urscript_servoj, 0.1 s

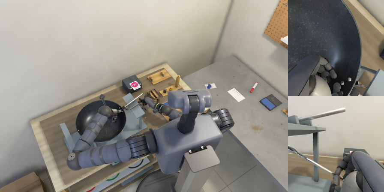R joints 14 14 -41 93 8 -20 50, 548 59 76, 30 69 -65, 89 5 46, 0, tips 18 41 105, 19 55 107, 7 45 63, -11 43 56, -22 42 51. L joints 27 67 -38 123 67 -66 132, 470 221 171, 23 -82 -53, -30 -57 76, 3, tips 18 -33 107, 18 -61 107, 6 -43 74, -10 -40 66, -21 -39 59. Torso joints 729. Base. Camera -417 386 1478, 58 -22 -78, -33 -94 2
servoj([0.2419, 0.2378, -0.7159, 1.6302, 0.1453, -0.3411, 0.8664]) # right
rq_move(255) # right
set_thumb([0.018, 0.041, 0.105]) # right
set_index([0.019, 0.055, 0.107]) # right
set_middle([0.007, 0.045, 0.063]) # right
set_ring([-0.011, 0.043, 0.056]) # right
set_little([-0.022, 0.042, 0.051]) # right
servoj([0.4758, 1.1749, -0.6560, 2.1475, 1.1627, -1.1493, 2.3072]) # left
rq_move(246) # left
set_thumb([0.018, -0.033, 0.107]) # left
set_index([0.018, -0.061, 0.107]) # left
set_middle([0.006, -0.043, 0.074]) # left
set_ring([-0.010, -0.040, 0.066]) # left
set_little([-0.021, -0.039, 0.059]) # left
set_torso([0.729])
set_base([0.000, 0.000, 0.0000])

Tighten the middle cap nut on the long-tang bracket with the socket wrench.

servoj([0.1006, 0.1310, -0.6161, 1.6492, -0.0306, -0.2441, 0.8250]) # right
set_thumb([0.022, 0.063, 0.090]) # right
set_index([0.028, 0.026, 0.073]) # right
set_ring([-0.010, 0.043, 0.056]) # right
servoj([0.5952, 1.0784, -0.6759, 2.0175, 1.3766, -1.3822, 2.4937]) # left
rq_move(245) # left
set_index([0.018, -0.061, 0.108]) # left
set_little([-0.021, -0.039, 0.060]) # left
set_base([0.000, 0.000, 0.0001])
